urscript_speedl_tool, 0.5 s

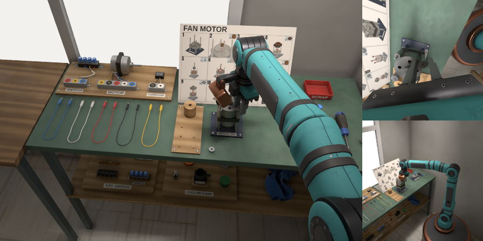R 187 750 725, 0 100 0, 37 0 -93, 29. Camera 882, -1 75 67, 100 1 0

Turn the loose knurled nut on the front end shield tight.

speedl(in_tool([0.000, 0.000, -0.001, 0.00, 0.00, -0.85]), a=5)
rq_move(247)
